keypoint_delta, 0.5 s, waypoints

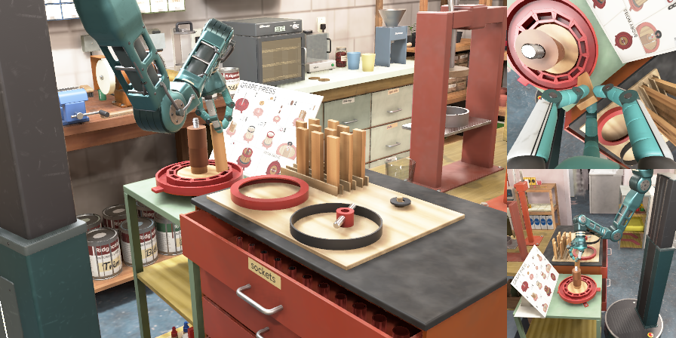R -102 356 1432, 21 97 12, 84 -11 -52, 9, tips 0 -13 152, 10 6 151, -12 7 152. Base. Camera 481, -1 32 95, 100 4 0

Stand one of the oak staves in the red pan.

R483513504506498501493500515t500512494i489493493m514489490
